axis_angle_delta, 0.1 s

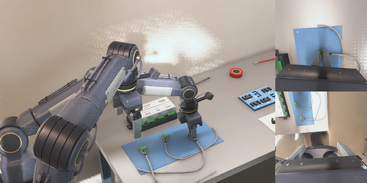R 372 -63 1166, 0 0 -100, 0 -100 0, 110. L 697 75 875, 15 -2 -99, -16 -99 0, 9. Camera 44 -860 1892, 34 74 -58, 89 -45 -5

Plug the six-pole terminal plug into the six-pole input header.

right position: 0.0 0.0 0.0; rotation: -0.19 -0.98 0.03 0.1
left position: -0.8 1.2 1.0; rotation: -0.17 -0.76 -0.63 0.1; gripper: 0.0
